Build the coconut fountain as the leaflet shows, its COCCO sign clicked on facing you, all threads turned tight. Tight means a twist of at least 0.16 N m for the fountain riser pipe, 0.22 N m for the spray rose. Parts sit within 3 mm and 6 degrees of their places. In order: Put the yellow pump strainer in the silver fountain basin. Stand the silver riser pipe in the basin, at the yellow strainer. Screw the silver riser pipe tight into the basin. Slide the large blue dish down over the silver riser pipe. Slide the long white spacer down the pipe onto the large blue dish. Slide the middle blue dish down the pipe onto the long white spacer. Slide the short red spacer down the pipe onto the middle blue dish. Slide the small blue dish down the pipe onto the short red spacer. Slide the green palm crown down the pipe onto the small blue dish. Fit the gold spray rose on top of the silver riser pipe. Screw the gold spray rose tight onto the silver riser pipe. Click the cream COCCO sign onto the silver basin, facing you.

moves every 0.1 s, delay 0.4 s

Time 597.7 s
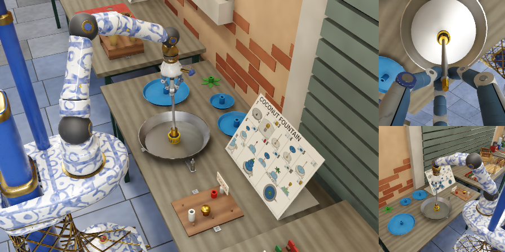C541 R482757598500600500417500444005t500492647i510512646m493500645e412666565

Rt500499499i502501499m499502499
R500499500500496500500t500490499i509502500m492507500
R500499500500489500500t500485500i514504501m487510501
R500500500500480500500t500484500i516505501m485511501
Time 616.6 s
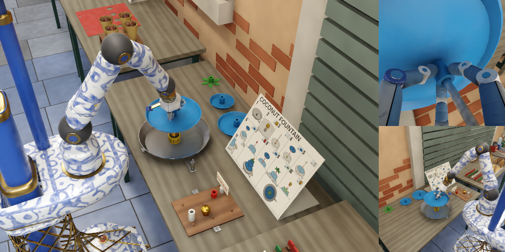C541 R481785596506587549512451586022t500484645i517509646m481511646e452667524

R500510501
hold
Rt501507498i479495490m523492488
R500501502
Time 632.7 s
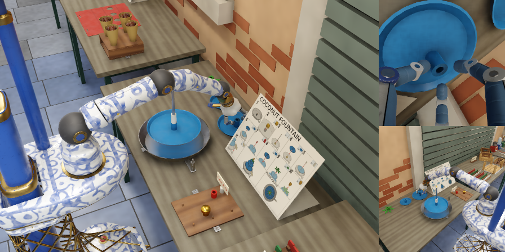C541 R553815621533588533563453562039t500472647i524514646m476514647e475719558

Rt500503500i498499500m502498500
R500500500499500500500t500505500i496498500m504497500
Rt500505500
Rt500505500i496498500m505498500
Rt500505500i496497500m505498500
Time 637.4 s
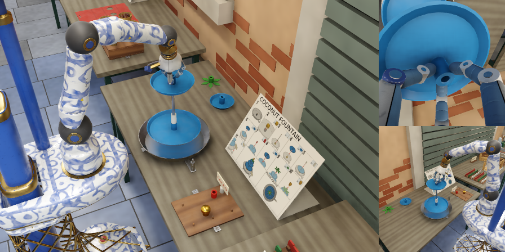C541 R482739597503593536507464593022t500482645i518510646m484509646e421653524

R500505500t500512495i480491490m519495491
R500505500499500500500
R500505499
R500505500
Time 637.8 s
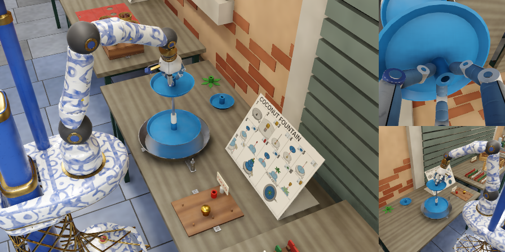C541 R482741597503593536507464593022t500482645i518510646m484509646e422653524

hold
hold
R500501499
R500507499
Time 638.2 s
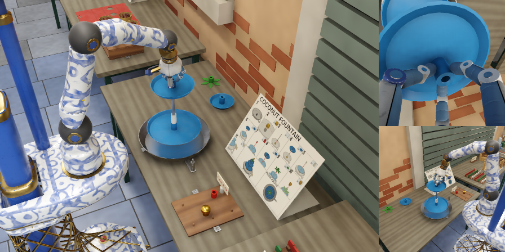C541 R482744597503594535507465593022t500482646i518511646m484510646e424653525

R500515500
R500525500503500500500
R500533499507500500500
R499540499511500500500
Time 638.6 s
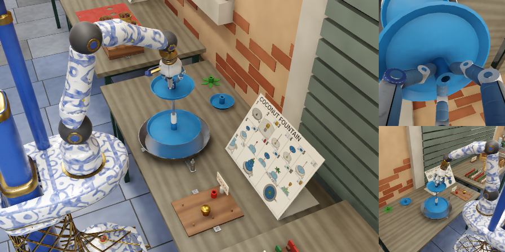C541 R482746596503594535507465593022t500482646i518511646m484510646e424654525

R500544499512499499500
R500545499508500499500
R500542501t501511495i479490488
R499533501
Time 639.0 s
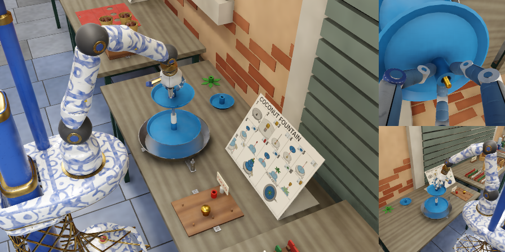C541 R482761596503589546507454589023t500482646i519511646m484510646e431656524

R499522501
R500511502
R500504502
Rt501509496i479490488
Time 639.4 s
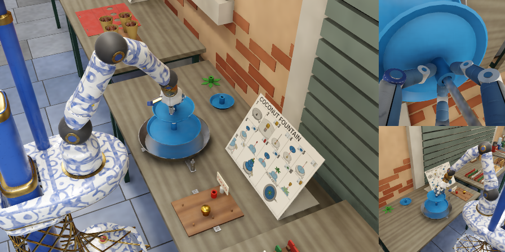C541 R482777596504587550507450586023t500483645i519511646m484511646e444662522

hold
Rt501506497i484492491m514494493
Rt500502499i494497498m505498498
R500500502t500499500i501500500m499500500
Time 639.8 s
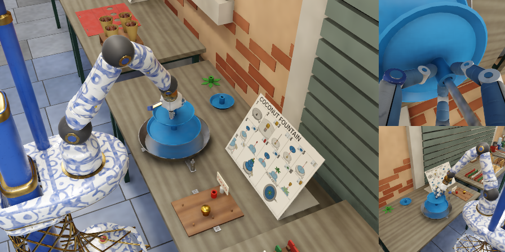C541 R482779596504587549507450587023t500484645i519513646m484512646e447663522

Rt500499500m499500500
Rt500498501i501500500m499501500
Rt500498501i502501500m499501500
R500498501t500494501i504502500m496503500
R499488500t500492501m495502500
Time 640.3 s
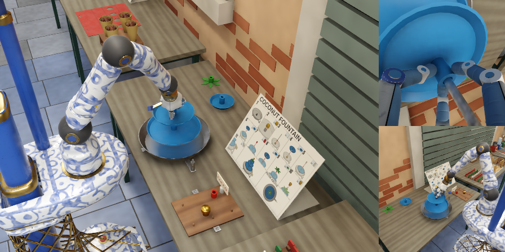C541 R482779596504587550507450586026t500482644i520513647m482512647e447663522

R500477496500501500500t500491501i502500500m496501500
R502471482498506500500t500496501
R504471468497511501500
R507477458496514501500
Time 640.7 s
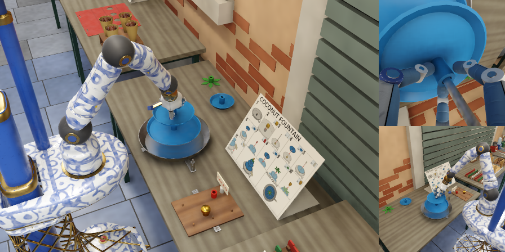C541 R482776596504587550507450586037t500475646i524515647m478514647e445662522

R512485453495516501500
R516495451495517502500
R520503451496517502500
R523511454497517502500
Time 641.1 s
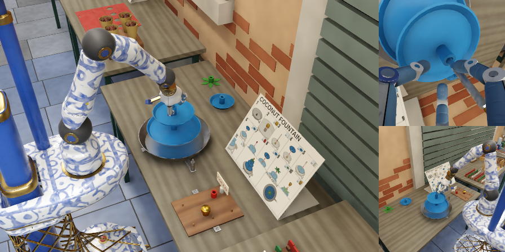C541 R484765584510589545519453586039t500472647i524514647m477514647e429655520

R525517456497516502500
R525521458496515502500
R525524460497515501500
R525526462497514501500
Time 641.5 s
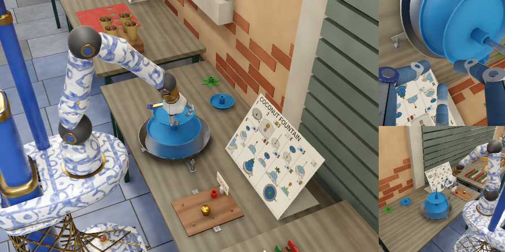C541 R493767561519591536545459580039t500472647i524514647m477514647e425654517

R525528462497513501500
R524529463497514502500
R523530464497516502500
R522531465496517503500
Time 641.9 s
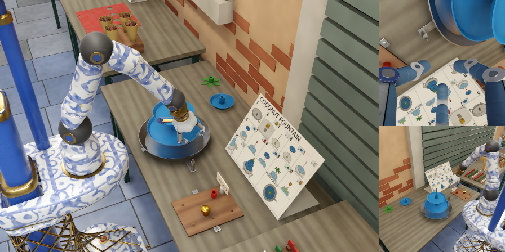C541 R503776546523593529560463571039t500472647i524514647m477514647e436657513

R522532465496516503500
R521530468497515503500
R518528472497514502500
R513521480498510501500
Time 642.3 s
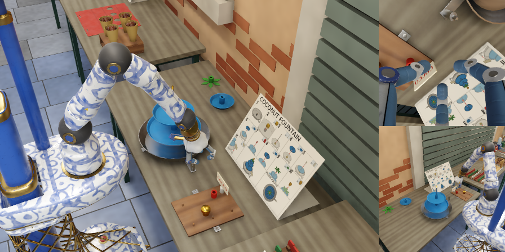C541 R514791527524595519578470555039t500472647i524514647m477514647e449665511

R508513488499506501500
R504506494
R501501499499501500500
hold
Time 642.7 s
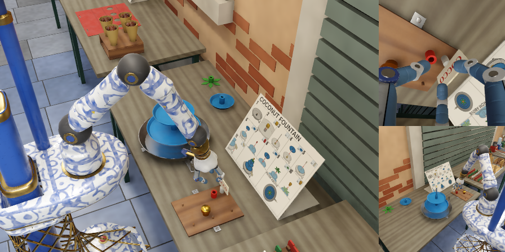C541 R521801517523596512587474542039t500472647i524514647m477514647e460673510

R500500500
R500502499t500502500i498498500m501498500
R500509499t500504499i495497498m504497498
R500518500t500502500i498499500m501499500
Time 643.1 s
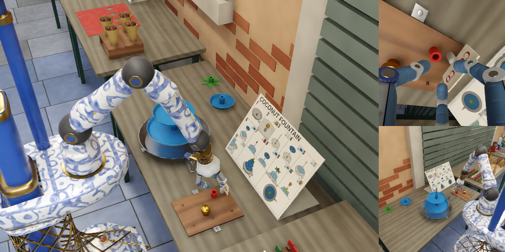C541 R522803516523597511588475540039t500472647i524514647m477514647e462675511

R501525499t500504499i495497498m505497498
R500528499t500499501i501500501m499500501
R500524499
R500518500
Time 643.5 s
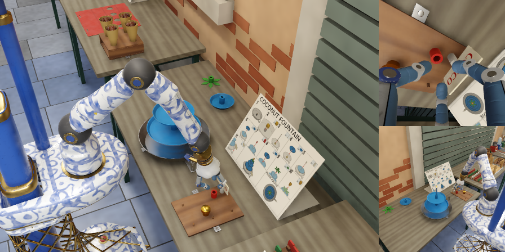C541 R522808515523597510588475540033t500475646i521512646m479512646e464677510

R500509501
hold
R499500500
hold
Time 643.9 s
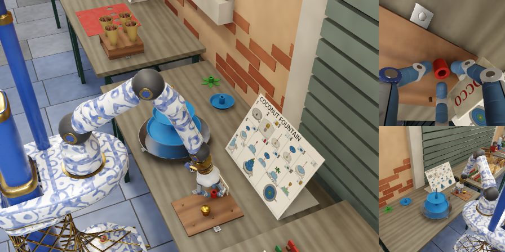C541 R522817515523597510588475540033t500475647i521512646m479512647e470684507

Rt500504500i498499500m503499500
Rt500506500i496498500m504498500
Rt500506500i496498500m505498500
Rt500506500i496498500m504497500
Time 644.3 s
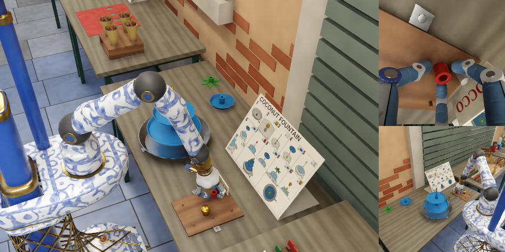C541 R522818515523597510588475540034t500474647i522512647m478512647e470685507

Rt500506500i496498500m504497500
Rt500506500i496498500m505497500
Rt500503498i496498498m504498498
Rt500507495i490494494m510494494
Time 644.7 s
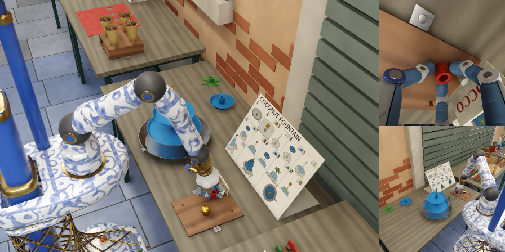C541 R522818515523597510588475540023t500481647i518510647m483510647e470685507

Rt500512493i484490490m516491490
Rt500513494i484490491m517491491
R500498500i485491492m516492491
R500488500
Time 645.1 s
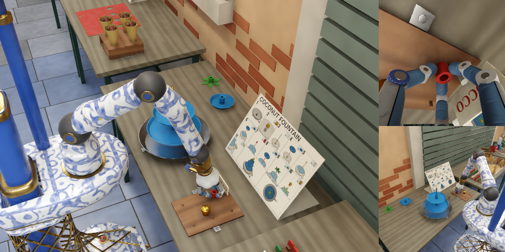C541 R522818515523597510588475540019t500483647i516510646m484509647e470685507

R500475500t500512494
R499463503
R498456508500499500500
R496452514500498500500
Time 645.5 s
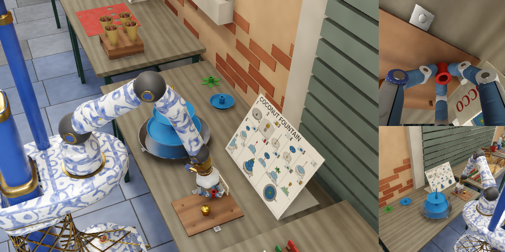C541 R522815515523597511588475540018t500484646i516509646m485508646e469683507

R494450520500498501500
R492450524500498501500
R490452528500498501500
R489454530500498501500
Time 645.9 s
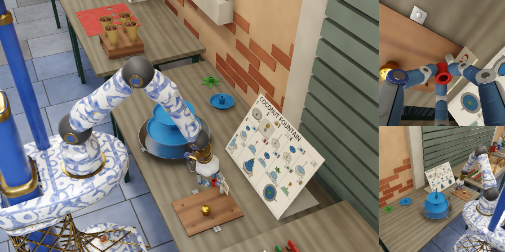C541 R521795520523597511587474542018t500484646i516509646m485508646e458671513

R488455531500497501500
R487457532499497501500
R486458534499497501500
R486459536500497501500m516493492
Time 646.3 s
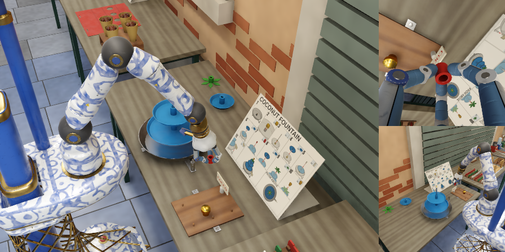C541 R517777530522597511586475544018t500484646i516509646m485508646e443661521

R485461536500497501500
R484462537500497501500
R483463538500497502500
R483464539500497501500
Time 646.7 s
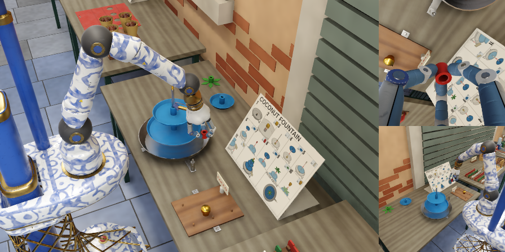C541 R511758545521597511584476548018t500484646i516509646m485508646e429655524

R482466540500497501500
R479470541500497501500
R477474543500496501500
R474480545500497501500
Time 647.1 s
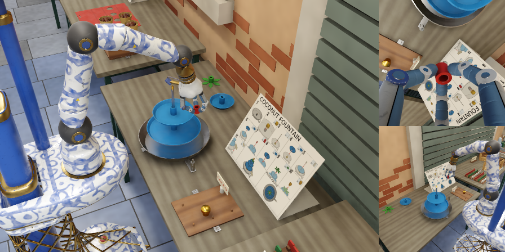C541 R503740563519597512582478552018t500484646i516509646m485509646e421653525

R472487545500497501500
R471499542500497501500
R472509538
R480516526500498501500
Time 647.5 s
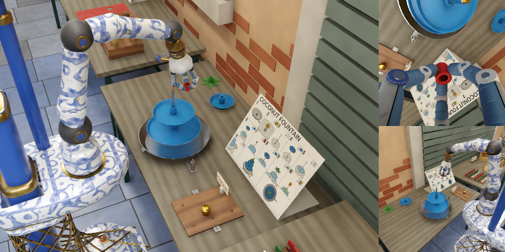C541 R492730582518598512580479556018t500484646i516509646m485509646e417652526

R490517513
R497511504
R499504501
hold
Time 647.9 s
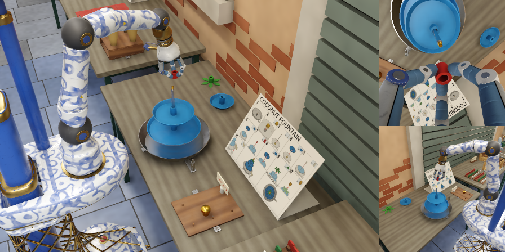C541 R482734596516598511578480559018t500484646i516509646m485509646e418653530

hold
R501510499
R501519499500500501500
R501520500
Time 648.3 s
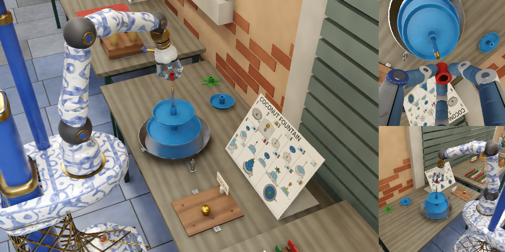C541 R481736597516598512578480559018t500484646i516509646m485509646e418653531

R500518500m517493491
R500516499
R500516499
R500516500
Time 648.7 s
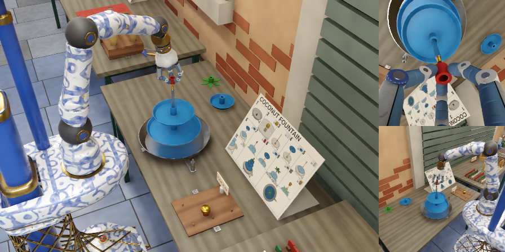C541 R481743597515598512578481559018t500484646i516509646m485509646e420654532

R500519500
R500526500
R500533500
R500535500
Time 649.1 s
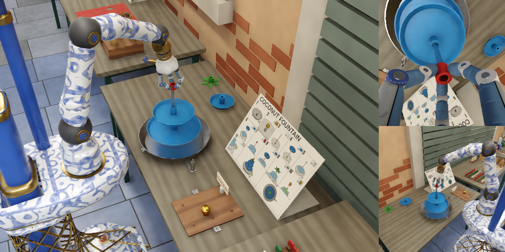C541 R481751596515598512579481559018t500485646i516509646m485509646e422654534

R500534500
R500527500i484492491
R500518500
R500508500
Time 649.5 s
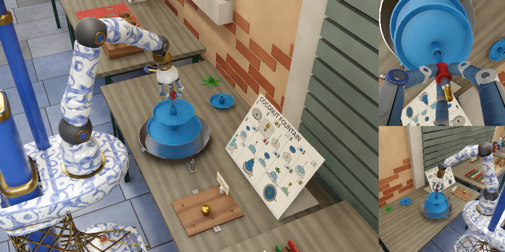C541 R481763596515598512579481559018t500485646i516509646m485509646e426657538

R500503500
hold
hold
R500499500t500506497i491495496m508496496
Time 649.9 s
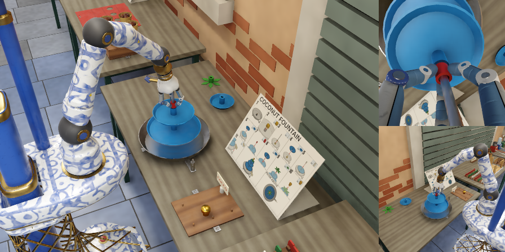C541 R481772596515598512579481559018t500485646i516509646m485509646e430659541

Rt500499500i500499500m501500500
R500499500i501500500m499500500
Rt500499500i501501500m499501500
Rt500499500i501501500m499501500
R500498500t500498500i502501500m498501500
R500489500t500490500i507504500m493504500
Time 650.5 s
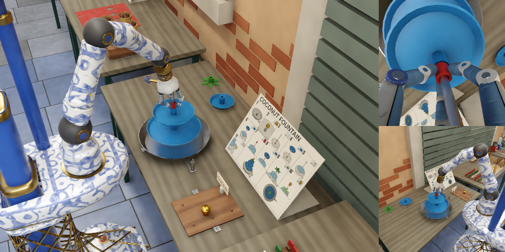C541 R481771596515598512579481559021t500483646i518510646m484510646e430659541

R500479500
R500468499i504503500
R500458499
R500453499
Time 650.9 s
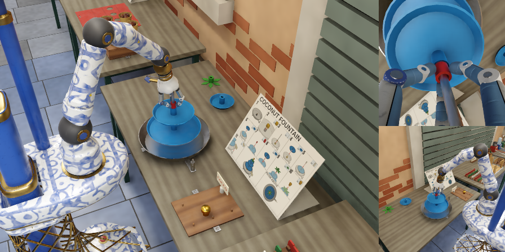C541 R481770597515598512579481559027t500479647i520511646m481511646e429658541

R501452498m499500500
R504457488
R507464475
R512477463
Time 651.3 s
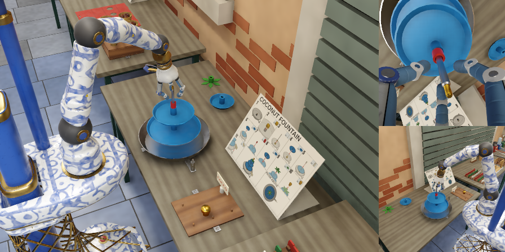C541 R481750596515598512578480559039t500472646i524514646m476514646e423655535

R516489457
R517497458
R515502462
R511503471499500500500
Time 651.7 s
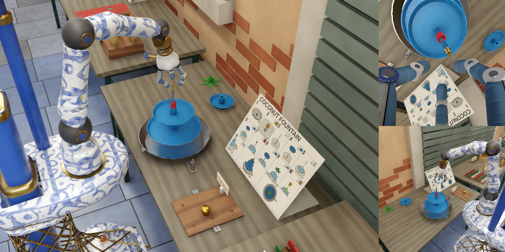C541 R485737584515598512578480559039t500472646i524514646m476514646e416652527

R507502481
R503501491
hold
hold
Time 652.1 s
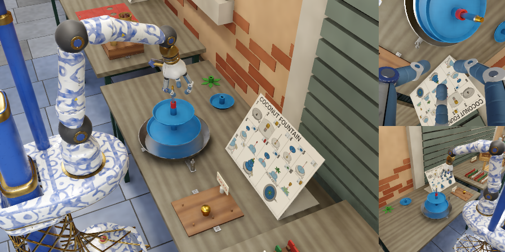C541 R491737569515598512578481559039t500472646i524514646m476514646e414651523

hold
B500501500
B500505500
R500500500 B501512500
B502518500
B502524500
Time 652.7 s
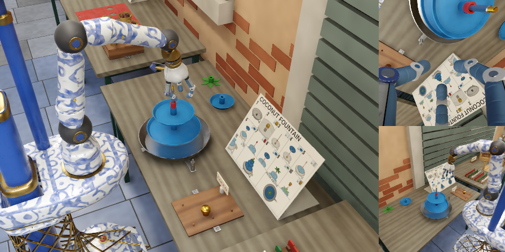C541 R491738568515598512578481559039t500472646i524514646m476514646e414651523

B502529500
B503534500
B503539501
B503544501
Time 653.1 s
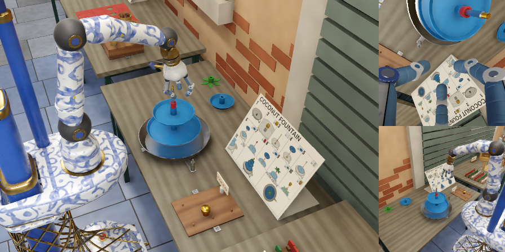C541 R489738574515598512578481559039t500472646i524514646m476514646e411651530

B504547500
B504550500
R501500500 B504552500
B504554500
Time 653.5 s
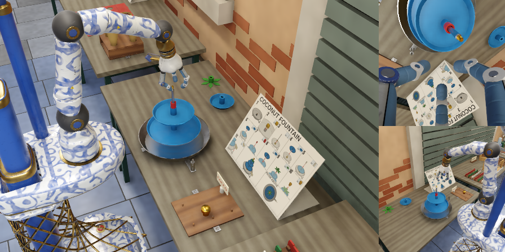C541 R483738591515598512578481559039t500472646i524514646m476514646e406651546

B505555500
B505555501
B504555501
B504554500
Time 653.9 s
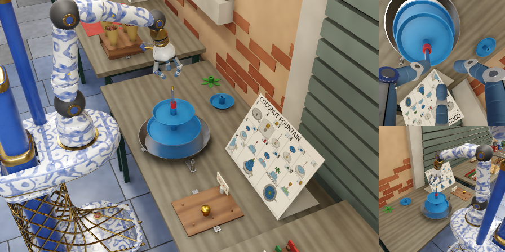C541 R477738609515598512578481559039t500472646i524514646m476514646e398651567

B504552500
B504549500
B503546500
B503543500
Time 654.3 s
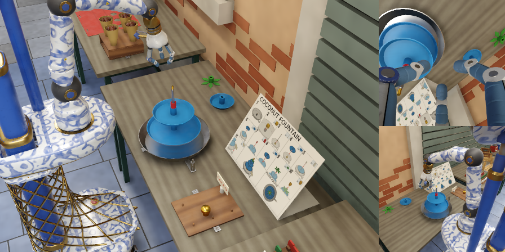C541 R468738635515598512578481559039t500472646i524514646m476514646e390651590

B503539501
B503534501
B502528500
B502523500
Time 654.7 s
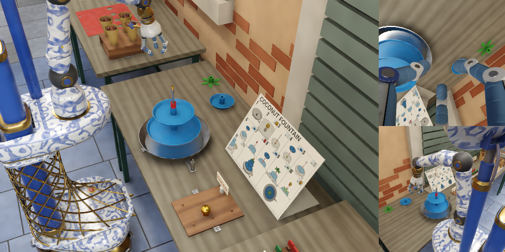C541 R461738652515598512578481559039t500472646i524514646m476514646e383651609

B502517500
B501511500
B500505500
hold
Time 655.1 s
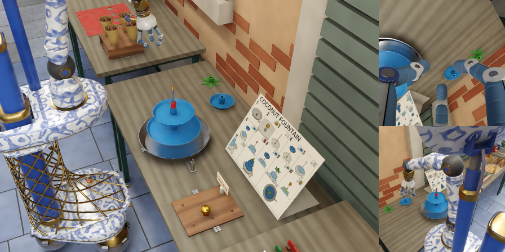C541 R456738667515598512578481559039t500472646i524514646m476514646e379651621

hold
hold
hold
R509507499501500499500
